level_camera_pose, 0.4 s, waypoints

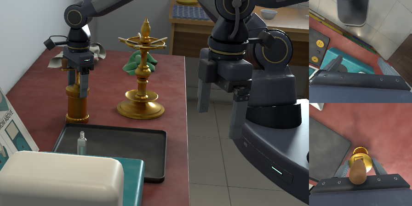R -192 552 1436, 0 100 0, -56 0 83, 69. L 144 375 873, 0 100 0, 39 0 -92, 110. Base. Camera 656, 3 37 93, 100 -7 0
R452638609500600500444500583069 L536594468500600500539500408110 B500500500

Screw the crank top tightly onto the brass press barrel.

R452639609500600500504500600059
